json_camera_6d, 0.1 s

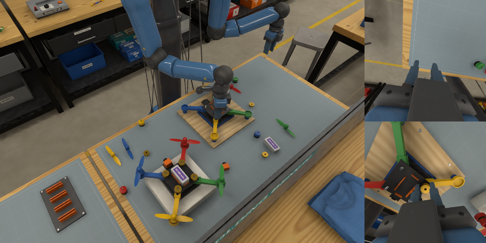R 156 -36 1098, 0 62 78, 2 78 -62, 24. L 479 -396 1348, 0 62 78, -79 48 -38, 33. Base. Camera 1720, 0 -62 -78
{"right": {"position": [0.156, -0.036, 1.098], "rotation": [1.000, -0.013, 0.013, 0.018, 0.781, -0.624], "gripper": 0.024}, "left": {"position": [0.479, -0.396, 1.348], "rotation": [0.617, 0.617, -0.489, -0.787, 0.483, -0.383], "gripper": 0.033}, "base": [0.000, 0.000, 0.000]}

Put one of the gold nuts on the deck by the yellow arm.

{"right": {"position": [0.156, -0.035, 1.098], "rotation": [0.901, 0.339, -0.272, -0.435, 0.704, -0.562], "gripper": 0.000}, "left": {"position": [0.479, -0.396, 1.348], "rotation": [0.617, 0.617, -0.489, -0.787, 0.483, -0.383], "gripper": 0.033}, "base": [0.000, 0.000, 0.000]}
